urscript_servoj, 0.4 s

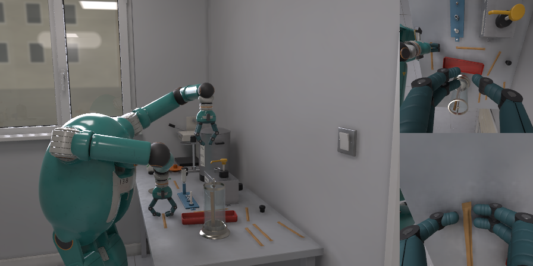R joints 98 -2 -97 92 80 -68 91, 226 163 -1, 0 1 -100, 90 44 0, 21, tips 0 -20 129, 12 18 130, -12 18 130. L joints 118 80 -84 108 -65 95 83, 416 250 341, -1 0 -100, 87 49 -1, 18, tips 0 18 146, 12 -18 147, -12 -17 146. Torso joints 472. Base. Camera 840 -1266 614, -28 95 -15, 96 29 -2
servoj([1.7127, -0.0375, -1.6968, 1.6113, 1.3901, -1.1904, 1.5872]) # right
rq_move(213) # right
set_thumb([0.000, -0.020, 0.129]) # right
set_index([0.012, 0.018, 0.130]) # right
set_middle([-0.012, 0.018, 0.130]) # right
servoj([2.0582, 1.3907, -1.4734, 1.8797, -1.1264, 1.6499, 1.4435]) # left
rq_move(218) # left
set_thumb([0.000, 0.018, 0.146]) # left
set_index([0.012, -0.018, 0.147]) # left
set_middle([-0.012, -0.017, 0.146]) # left
set_torso([0.472])
set_base([0.000, 0.000, 0.0000])

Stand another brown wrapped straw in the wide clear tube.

servoj([1.7132, -0.0405, -1.6961, 1.6082, 1.3908, -1.1917, 1.5867]) # right
rq_move(231) # right
set_thumb([0.000, -0.015, 0.129]) # right
set_index([0.012, 0.014, 0.130]) # right
set_middle([-0.012, 0.014, 0.130]) # right
rq_move(217) # left
set_middle([-0.012, -0.018, 0.146]) # left
set_base([0.000, 0.000, -0.0001])
